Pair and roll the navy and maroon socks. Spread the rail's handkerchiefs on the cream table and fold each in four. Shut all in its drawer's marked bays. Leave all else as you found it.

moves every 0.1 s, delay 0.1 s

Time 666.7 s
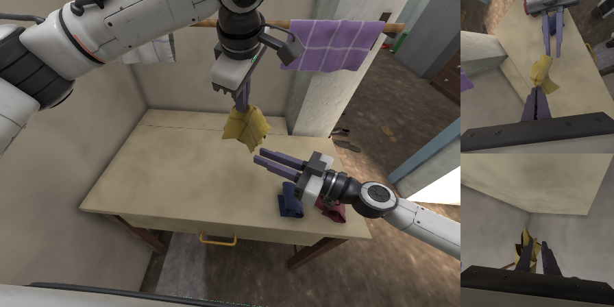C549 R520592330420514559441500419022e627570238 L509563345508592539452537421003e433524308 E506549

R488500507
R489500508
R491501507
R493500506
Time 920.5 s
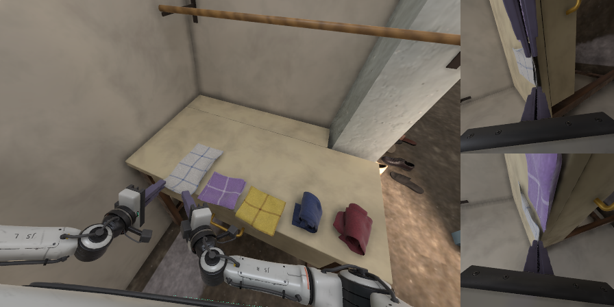C549 R462635323455532584479587455002e564605251 L440635334522549585478587456002e372554261 E506549

R498490496491500505500 L497491496490500504500
R498492496493500504500 L498493496492500504500
R499496497496500502500 L499496497
hold
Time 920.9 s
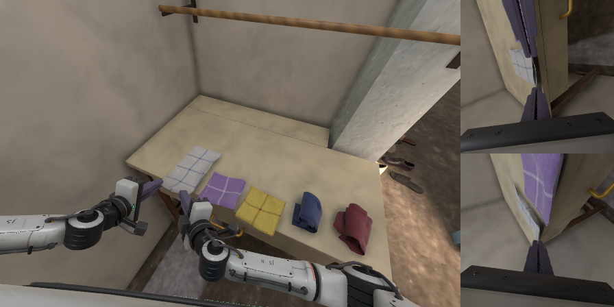C549 R461632321453539579473579445002e566604252 L439631332518560578473579445002e369547259 E506549

hold
R499496498496500501500 L498497498496499502500
R497492494493500503500 L497493496492499504500
R497489492490501505500 L496489494490500505500
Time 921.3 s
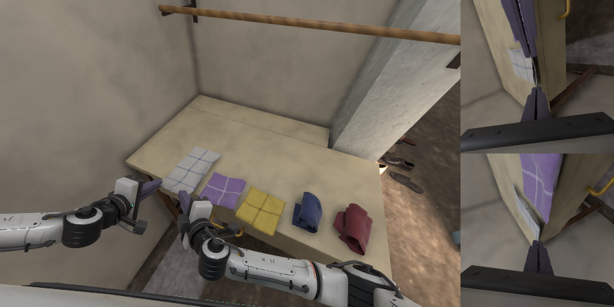C549 R460630320452542577472576441002e566604252 L439630331517564575472576442002e369547258 E506549

R497487492489501506500 L496488493489500505500
R496486492488500506500 L496487493487500506500
R496485493487500506500 L496486494486499506500
R497484494486500506500 L496485494485499507500
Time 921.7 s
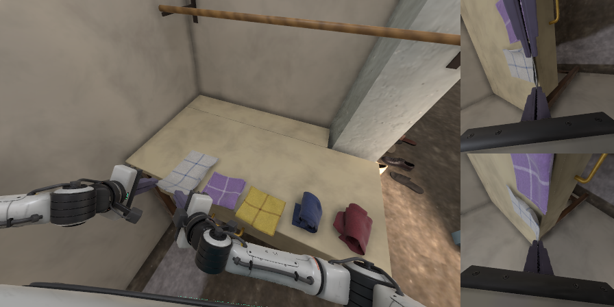C549 R459625317449550570465562430002e566603254 L437625328511577563466562430002e368542257 E506549

R498484494485500506500 L498485495485500507500e505489516
R499484496485500507500 L498485496485500507500e507489519
R499484497486500507500 L498485497486500507500e508488521
R499485497487500506500 L498486497487500507500
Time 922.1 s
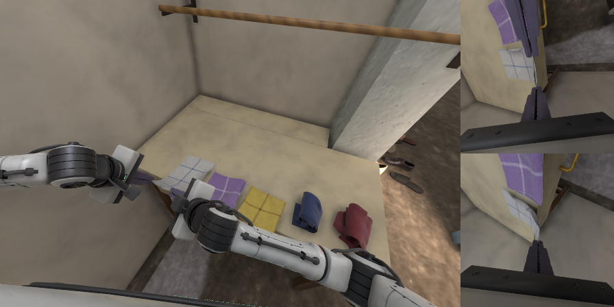C549 R458617315443559557460541418002e565601258 L436618326503590544460541418002e370537262 E506549

R499486497488500505500 L499487497488499506500
R499488498490500505500 L499489498489499505500
R499491498492501504500 L499491499491500504500
R500495499 L500495500
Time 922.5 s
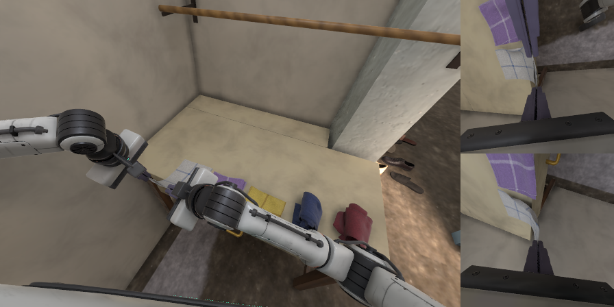C549 R457612314438563547457524413002e565600261 L436612325495596528458523412002e374533271 E506549

R500498500499500501500 L500499500499500501500
L500500500
hold
hold
R502501503497500501500 L501501503498500501500
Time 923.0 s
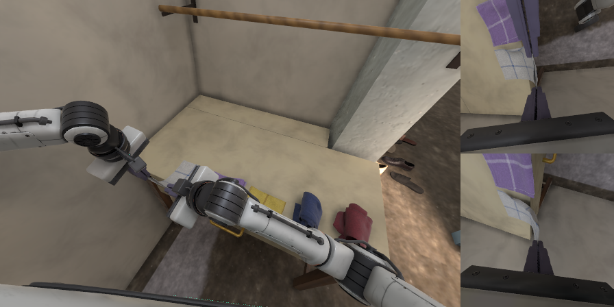C549 R457611313437563546457521412002e565599261 L436611325493596525457520412002e375532273 E506549

R504502506494500502500 L503501505495500503500
R506502509493500503500 L503502507493500504500
R506502510492500504500 L504502508492500504500
R506503511491500504500 L504502509492500504500
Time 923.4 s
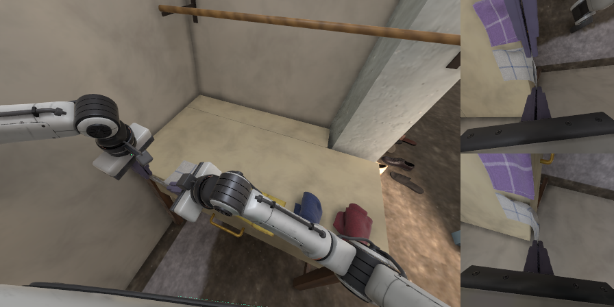C549 R458611316435564542456513411002e566599262 L437612327490598519457513411002e379531278 E506549

R507503512490500504500 L504502510492500505500
R507503513491500505500 L505503511492500505500
R508504513492500504500 L506504512492500504500
R508504514492500503500 L507504513493500503500
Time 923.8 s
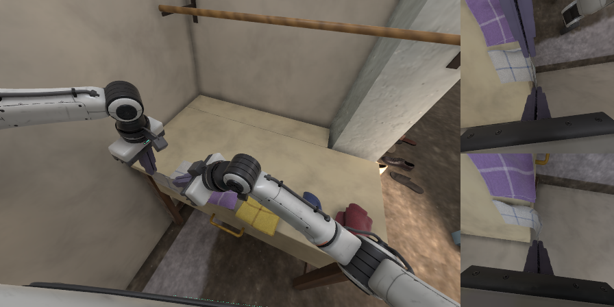C549 R461613321431564532456498410002e568597264 L439613331483598506456499410002e388530288 E506549

R508505516493500503500 L507504515494500503500
R509505517494500503500 L507505516495500503500
R509506517494500503500 L508506516495500503500
R509507516494500503500 L507507515495500503500
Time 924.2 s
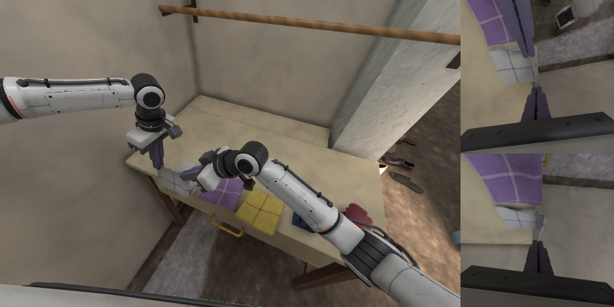C549 R465615328427564525457486411002e570595266 L442615337479598496457487411002e398532296 E506549

R508507515494500503500 L507508515495500503500
R508509515495500502500 L507509515496500503500e527503513
R508510515496500501500 L506511515497500502500
R508511515497500501500 L506512514498500501500
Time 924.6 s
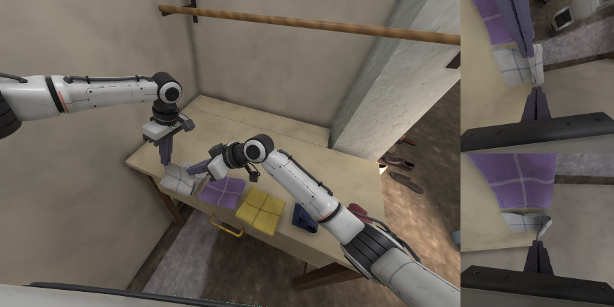C549 R468618335424562519458476413002e570593269 L446618344475596488458478412002e410534302 E506549

R508513514498501501500 L506513513498500501500
R507514512498501501500 L505514512499500502500
R507514511497500501500 L505514512499501502500
R507514511 L504514511499501501500
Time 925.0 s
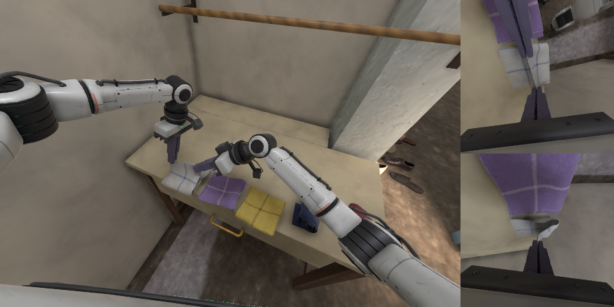C549 R471624341423562517458472414002e569592270 L449624350473595484458474413002e420538306 E506549

R506514511498500500500 L504513510499500501500
R505513510 L503513509
R505512509 L503513509500500501500
R505512507500500500500 L503512508
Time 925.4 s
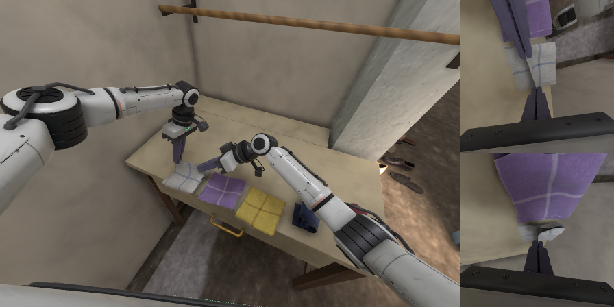C549 R474629346422561515459468415002e566590272 L451630354472594482458471414002e429543307 E506549

R505512506499500500500 L503511507
R504511505 L502510506
R503509504 L501508505500500501500
R502505503 L500505503
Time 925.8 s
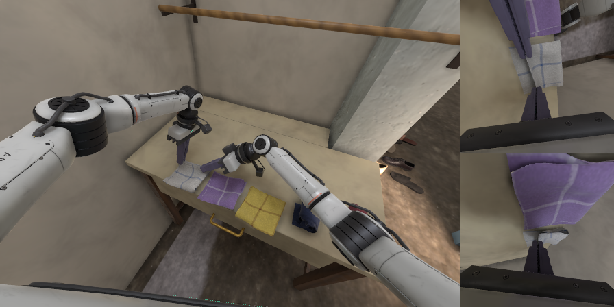C549 R475634349422561514459467415002e564589273 L453635357472594482458471414002e436548307 E506549

R502502501
hold
hold
R501503500 L499502501
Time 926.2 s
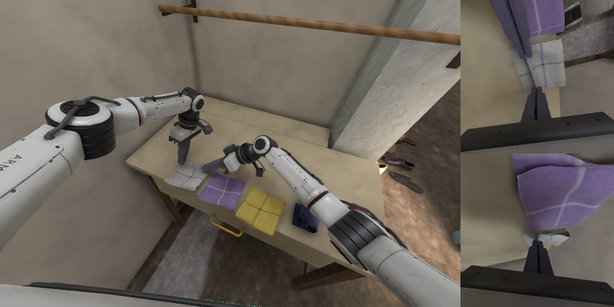C549 R476636350422561515459467415002e563589274 L453636358472594482458471414002e438549307 E506549

R502504502 L500504502500501500500
R503504502 L500504503
R503504502 L500504503
R502503501
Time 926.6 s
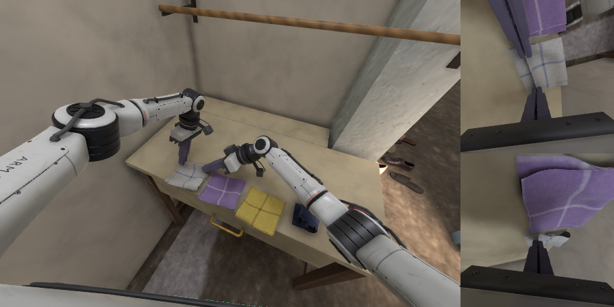C549 R476637350422561515459467415002e563589274 L453637359472594482458471414002e440550307 E506549

hold
hold
R502502500500501499510 L498501501500500500510
R502502501500501499512 L499501502500500500512
L499501502501500501500
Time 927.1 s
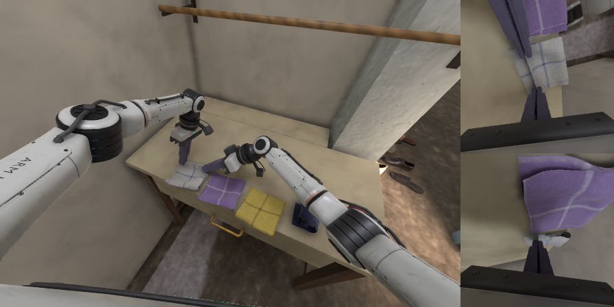C549 R476637351422560515459467415002e563589274 L453638359472594482458471414002e441551307 E506549

R502501501501500499518 L501500501501500500506
R500500501501500499500 L501499501
R500499501501500499500 L501499501501500500500
hold
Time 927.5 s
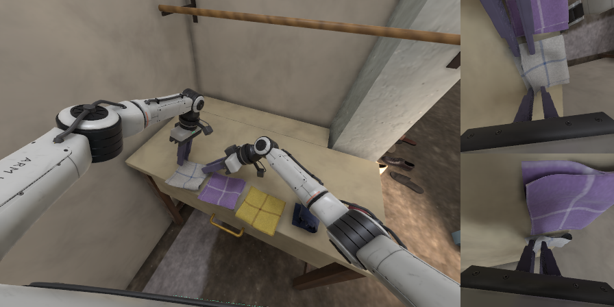C549 R477638351423561516458468415020e563589274 L453638360472594483458472414019e441551307 E506549

hold
hold
R501500503502500499500 L502500503502500499500
R502499506503500498500 L504499507503500498500
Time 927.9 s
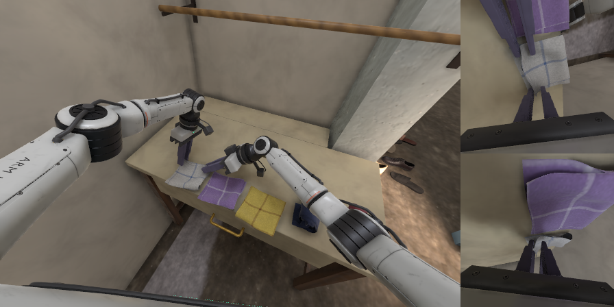C549 R477638351423562516458469415020e563589274 L453638360472594483458472414019e441550307 E506549

R504497508504500498500 L504498509504500497500
R505496509505500498500 L504497510505500497500
R506494510507500497500 L503494511507500496500
R507490510509500496504 L504490512509500496505
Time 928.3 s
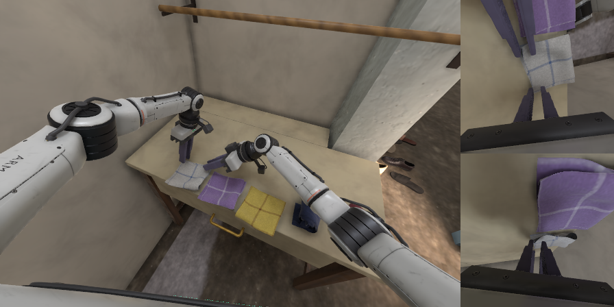C549 R479636355425563520457476413020e564588275 L455637363475596489457479412019e438549307 E506549

R510483509510500495500 L501483513510500495500e473480500
R511477507511500495506 L499477513511500494507e468477498
R511474504513500494500 L496474511513500493500e458480493
R508474499515500493500e522501496 L494474507515500493500e454482489
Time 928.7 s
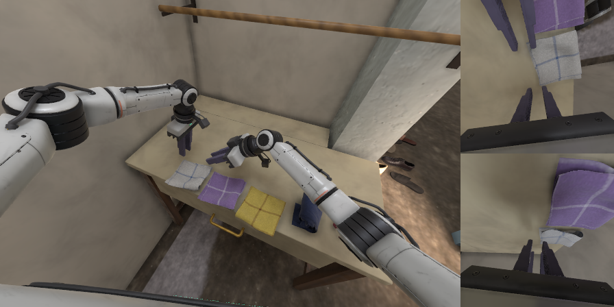C549 R483629359429564530456492411026e569588274 L455630369483598504456496410026e426542307 E506549

R506473496515500493500 L492473503515500493500e454482485
R505473494514499493504 L493473501514500493503
R505477492512499494500 L492477498512500493500
R503480493510500496500 L492480497509500495500
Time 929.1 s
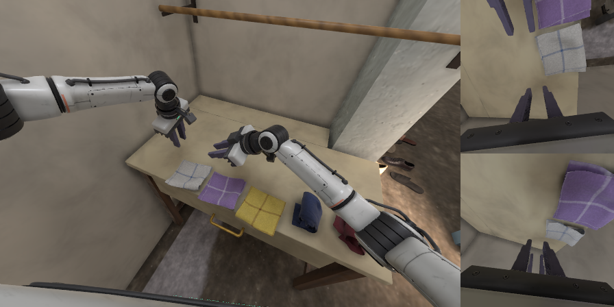C549 R486617357436564544457518412030e578588272 L452618371493596526457521412029e407534301 E506549

R501489495506500498500 L495488498505500497500
hold
R501500501
hold
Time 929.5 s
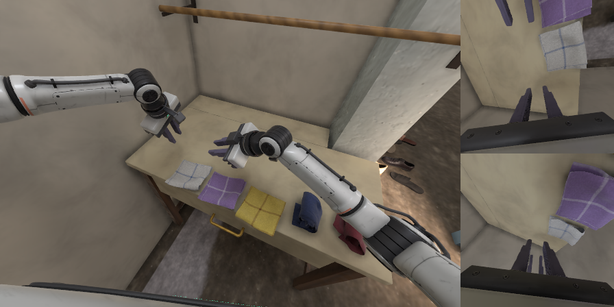C549 R487612355439561550458528414030e580589271 L450612370498594535459532415029e398532296 E506549

hold
hold
B500500496
B498500484
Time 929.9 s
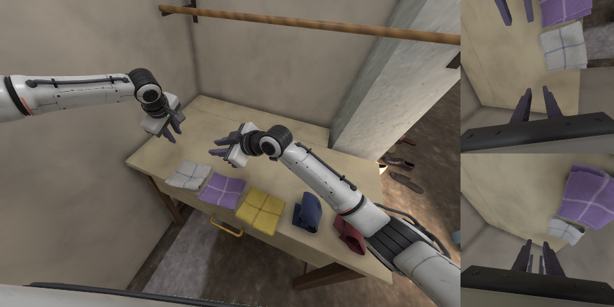C549 R487612355439561550458528414030e580589271 L450613370498594535458531415029e398532296 E506549

B495500467
R501500500 L502499499 B493500452
R502500500 L503499499 B491501441
B491501436
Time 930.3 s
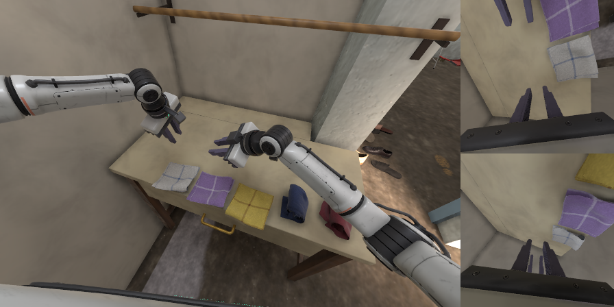C549 R487612355439561550458528414030e579588273 L450613370498594535458531414029e397532294 E506549

L500500501 B491500436
B491500440
B492500450
L499500499 B495501464
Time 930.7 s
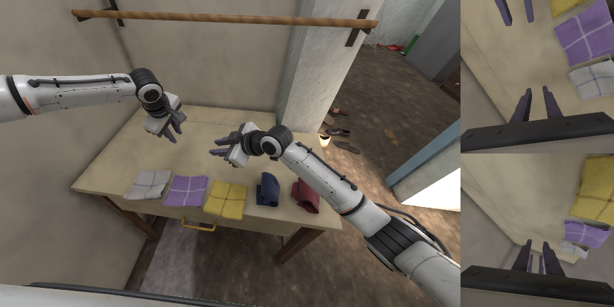C549 R487612355439561550458528414030e579588273 L451613370498594535458531414029e397532295 E506549

B498501481
R498501500 L498501500 B496500495
R498500500 L498500500 B486500501
B472500501
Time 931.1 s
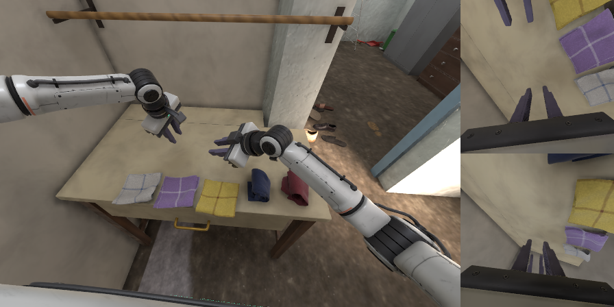C549 R487612355439561550458527414030e581588270 L450613370498594535458531414029e399532296 E506549

B458500500
B448500500
B443500501
B442500501
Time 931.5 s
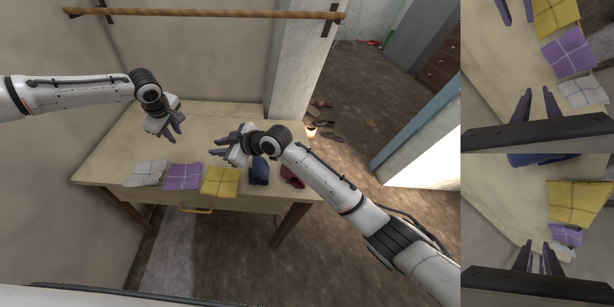C549 R487612355439561550458528414030e581588274 L450613370498594535458531414029e399532299 E506549

B445500500
B451500500
B462500500
B475500500
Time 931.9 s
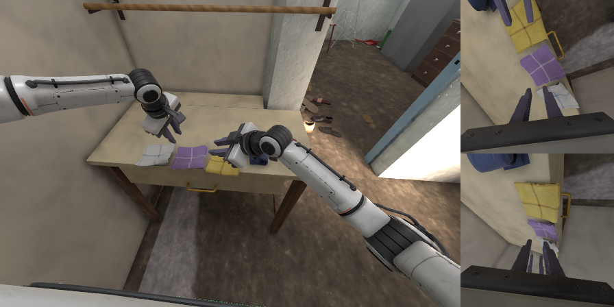C549 R487612355439561550458528414030e581589273 L450612370498594535458531415029e399532299 E506549

B490500500
hold
hold
hold
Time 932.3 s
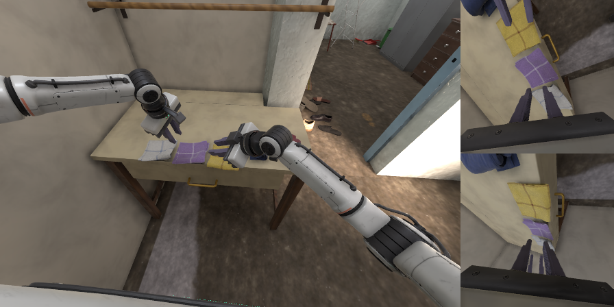C549 R487612355439561550458528414030e580589270 L450613370498594535458531415029e398532296 E506549

hold
hold
hold
R505498500499503498503 L499502492501499498500
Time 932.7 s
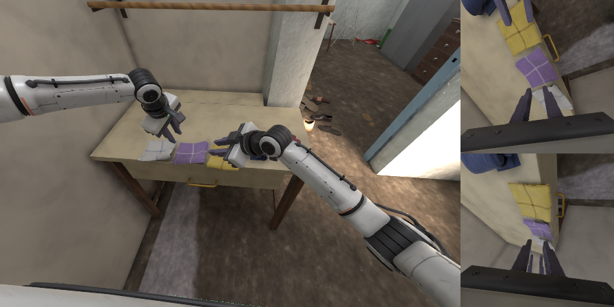C549 R487612355439561550458528414030e580588271 L450613370498594535458531415029e398532296 E506549

R511495500498506496508 L499503484502497495500
R514493500497508495500 L498505479502496493500
R516494501496509494514 L498506478502496493500
R517494501496510493500 L499507476502496492500
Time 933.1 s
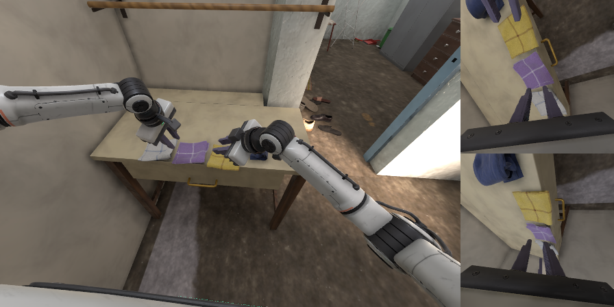C549 R492610355448567553451527417038e581588271 L449614363504593538465536414029e392533292 E506549

R519493501496511493506 L499508475502495491500
R519493500496511492500 L498509475503495491500
R520494500495512492507 L499510476503495490500
R520494500495513491500 L501511479503494489500
